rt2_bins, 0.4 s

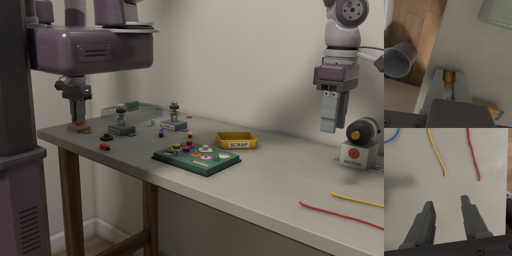R 297 -543 159, 0 0 -100, -100 2 0, 40. L 286 330 17, -1 0 -100, 15 -99 0, 17. Base. Camera -479 -793 356, 75 60 -27, 63 -78 2

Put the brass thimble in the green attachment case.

0 128 128 128 128 128 128 146 124 109 160 128 128 128 253 128 128 128
